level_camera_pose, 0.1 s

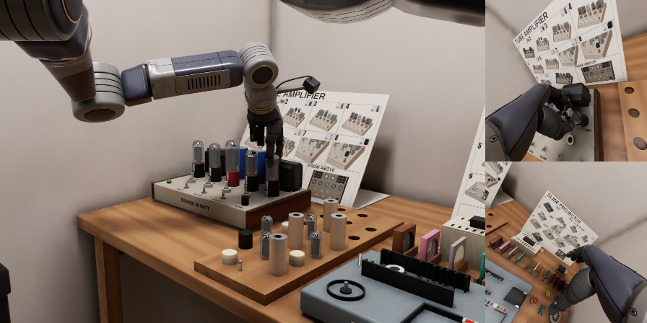R 403 11 485, 0 100 0, 69 0 73, 96, tips 15 -12 123, 21 106 124, 4 106 125, -13 107 122, -28 104 102. L 66 212 978, 0 100 0, -20 1 -98, 19, tips 14 -28 124, 26 -63 125, 4 -63 124, -10 -43 56, -22 -42 51. Base. Camera 342, 0 22 98, 100 0 0
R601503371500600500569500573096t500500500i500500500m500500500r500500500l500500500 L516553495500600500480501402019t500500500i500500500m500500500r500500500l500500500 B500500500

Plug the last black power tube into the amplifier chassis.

L516552495500600501480501402005t504467487i496517494m501515493l501501500
